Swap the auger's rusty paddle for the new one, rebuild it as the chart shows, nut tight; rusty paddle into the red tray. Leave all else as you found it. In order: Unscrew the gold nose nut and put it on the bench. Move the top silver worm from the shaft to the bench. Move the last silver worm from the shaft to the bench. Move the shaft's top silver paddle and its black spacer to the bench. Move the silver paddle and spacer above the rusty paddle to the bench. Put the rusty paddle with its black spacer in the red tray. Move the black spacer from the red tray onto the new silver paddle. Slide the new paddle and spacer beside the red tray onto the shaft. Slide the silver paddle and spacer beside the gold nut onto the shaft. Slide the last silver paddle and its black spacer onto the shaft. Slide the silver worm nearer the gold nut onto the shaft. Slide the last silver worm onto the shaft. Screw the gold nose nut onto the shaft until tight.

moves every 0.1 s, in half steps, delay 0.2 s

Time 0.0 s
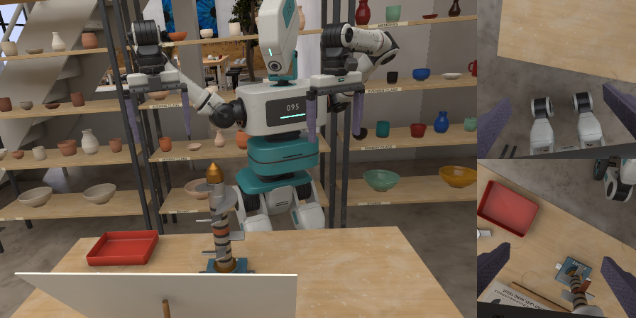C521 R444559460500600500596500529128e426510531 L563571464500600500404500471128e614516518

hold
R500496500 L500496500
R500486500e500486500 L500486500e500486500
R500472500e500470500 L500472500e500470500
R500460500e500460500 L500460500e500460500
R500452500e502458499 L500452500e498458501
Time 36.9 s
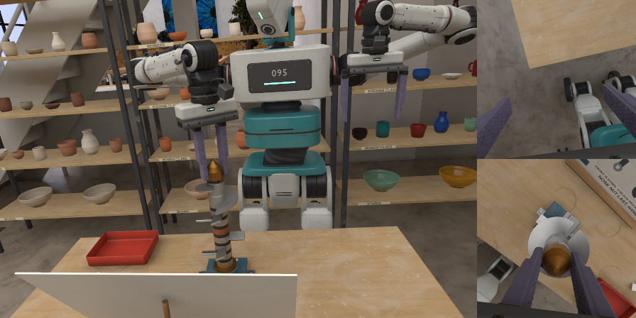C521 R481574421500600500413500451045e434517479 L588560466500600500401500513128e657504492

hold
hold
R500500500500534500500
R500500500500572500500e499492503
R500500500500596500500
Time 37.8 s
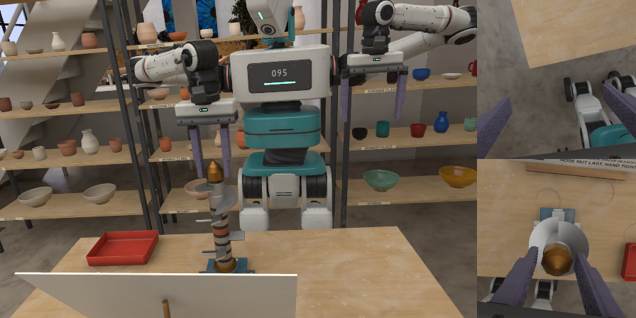C521 R481574421500600500407500537051e434516479 L588560466500600500401500513128e657504492

R500500500500618500500e501490502
R500500500500616500500
R500500500500616500500e500486504
R500500500500616500500
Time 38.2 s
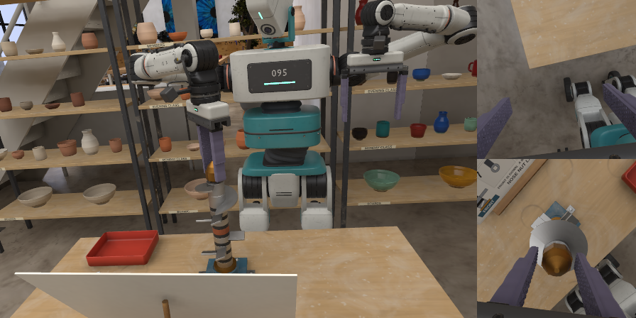C521 R481574421500600500470500596051e435514480 L588560466500600500401500513128e657504492

R500498500500616500500
R500500500500616500500e504490500
R500502500502616499500
R501500502502616499500
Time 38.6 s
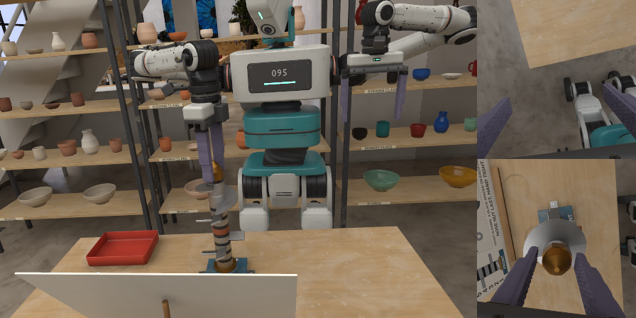C521 R481574421500600499546500589051e435512480 L588560466500600500401500513128e657504492

R500500500500616500500e502486503
R500500500500616500500
R500500500500616500500
R500500500500616500500e504488502
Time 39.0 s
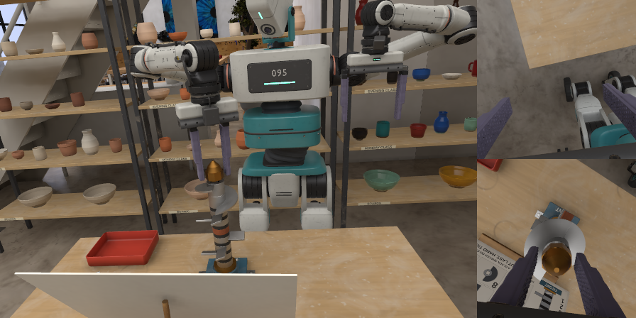C521 R481574421500600500598500521051e435510480 L588560466500600500401500513128e657504492

R500498500500616500500
R500498500500616500500e503484505
R500500500500616500500
R500500500500616500500e503486505
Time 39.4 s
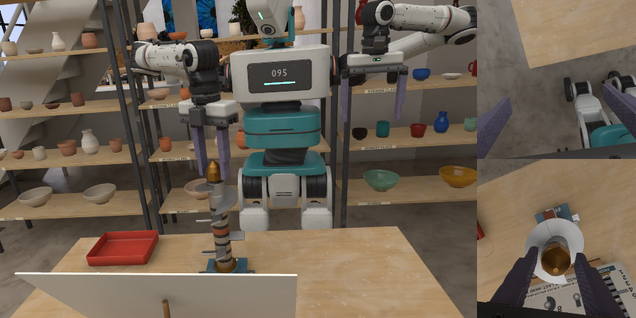C521 R481574421500600500571500429051e436506481 L588560466500600500401500513128e657504492

R500502500500614500500
R500500500499602498500e503484505
R500500500499582498478
R500498500500548500500
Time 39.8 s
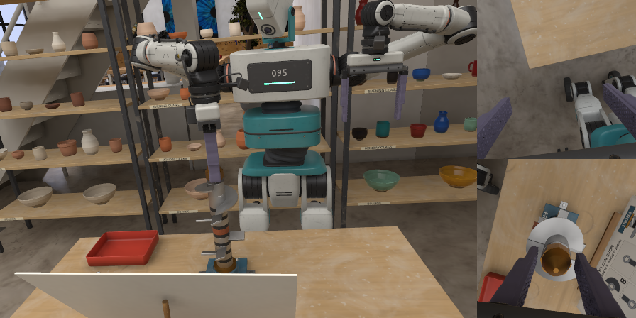C521 R481574421500600500503500400051e437504481 L588560466500600500401500513128e657504492

R500500500
hold
hold
hold
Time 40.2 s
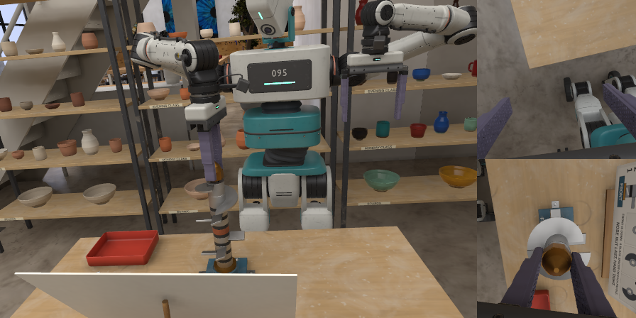C521 R481574421500600500473500404039e438502482 L588560466500600500401500513128e657504492

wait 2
R500502500500470500500
R500502500500436500500
R500502500500410500500e495510499
R499502498500392500500
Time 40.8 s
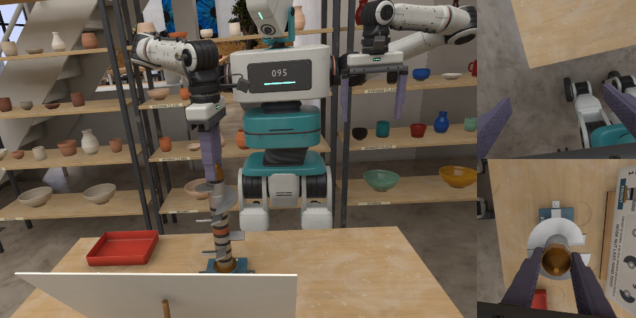C521 R481574421500600500482500402038e438503482 L588560466500600500401500513128e657504492

R499502498500384500500
R499502498500384500500e496512498
R499502498500384500500
R499502498500384500500
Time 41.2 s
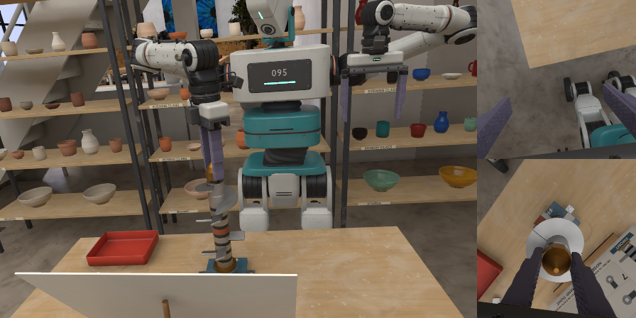C521 R481574421500600500556500417038e436506481 L588560466500600500401500513128e657504492

R499502498500384500500e497508499
R499502498500384500500
R499502498500382500500
R499502498500382500500
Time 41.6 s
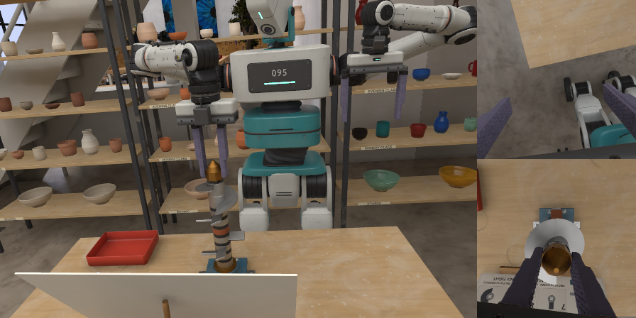C521 R481574421500600500600500502038e435509481 L588560466500600500401500513128e657504492

R499502498500384500500e499508498
R501502497500384500500
R502502499500384500500
R500502500500384500500e497506499
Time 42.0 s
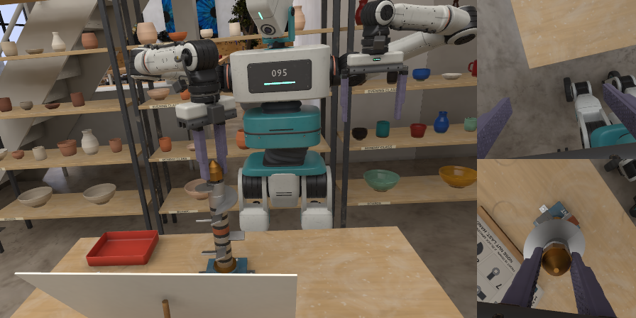C521 R481574421500600500570500571038e435511480 L588560466500600500401500513128e657504492

R500502500500384500500
R500502500500384500500
R500502500500382500500e501508497
R500502500500382500500
